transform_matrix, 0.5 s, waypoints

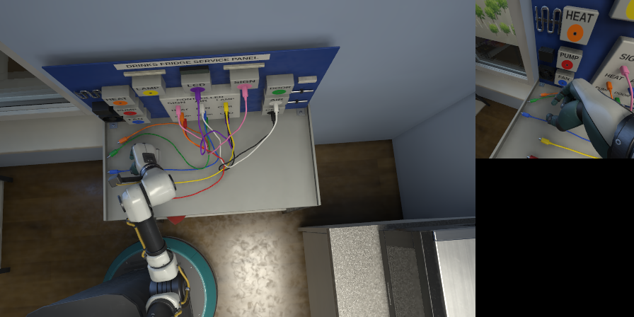R 490 -173 162, 3 50 -87, 99 -14 -5, 10, tips 15 29 125, 16 64 126, 6 44 74, -10 40 66, -22 39 60. Base. Camera 248 -440 1270, 17 -3 -98, -19 -98 0
matrix: 0.145 0.989 0.029 0.490 0.855 -0.140 0.499 -0.173 0.498 -0.048 -0.866 0.162; gripper: 0.010; thumb: 0.015 0.029 0.125; index: 0.016 0.064 0.126; middle: 0.006 0.044 0.074; ring: -0.010 0.040 0.066; little: -0.022 0.039 0.060
base: 0.000 0.000 0.000

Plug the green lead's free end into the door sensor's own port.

matrix: -0.242 0.949 -0.203 0.547 0.757 0.316 0.573 -0.099 0.608 -0.015 -0.794 0.062; thumb: 0.015 0.029 0.124; index: 0.015 0.065 0.125; middle: 0.006 0.043 0.074; little: -0.021 0.039 0.060
